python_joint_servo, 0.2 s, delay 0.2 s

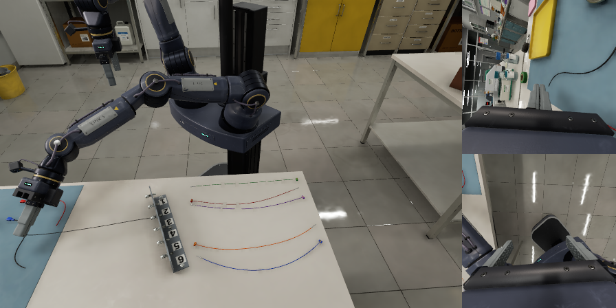R joints -42 11 -18 93 -15 85 64, 388 -134 255, 0 1 -100, -61 -79 0, 110. L joints -32 91 -70 34 -2 32 167, 832 98 73, 80 39 -46, -32 -37 -87, 1. Torso joints 480. Camera 767 721 634, -57 -50 -66, -66 75 0
right.servo_j([-0.740, 0.193, -0.320, 1.629, -0.253, 1.476, 1.121])
right.gripper.move(0.110)
left.servo_j([-0.560, 1.587, -1.230, 0.597, -0.028, 0.558, 2.910])
left.gripper.move(0.001)
torso.move(0.480)

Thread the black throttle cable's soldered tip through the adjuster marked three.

left.servo_j([-0.549, 1.592, -1.230, 0.568, -0.028, 0.572, 2.910])
left.gripper.move(0.000)
